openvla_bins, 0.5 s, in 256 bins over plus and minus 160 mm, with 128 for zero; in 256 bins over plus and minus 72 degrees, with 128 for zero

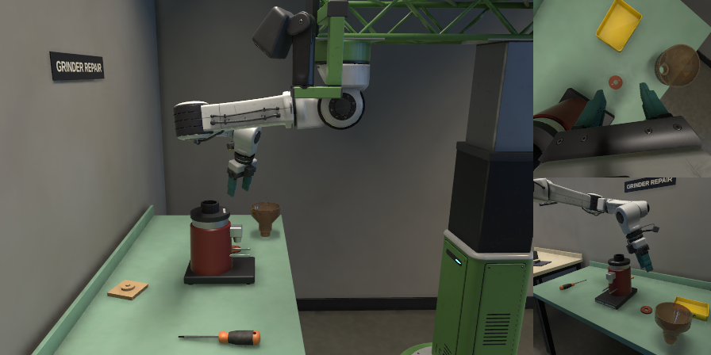R -101 43 1521, -18 84 51, 69 -27 68, 60. Base. Camera 640, 0 -97 -24

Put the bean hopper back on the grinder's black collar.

155 138 204 139 143 150 164 128 128 128
